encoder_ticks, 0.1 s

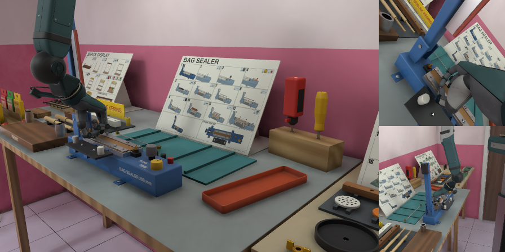R joints 40 83 113 -54 -6, 376 -251 870, -1 -7 -100, 81 -58 3, 0, tips 15 37 106, 21 54 108, 7 44 70. Torso joints 936. Base. Camera -499 -458 1138, 96 -5 -26, -6 -100 -1
2505,2987,3331,1430,1984,0,15,37,106,21,54,108,7,44,70,936,0,0,2048

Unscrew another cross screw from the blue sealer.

2506,2989,3328,1431,1983,0,15,46,103,21,47,104,7,44,69,936,0,0,2048
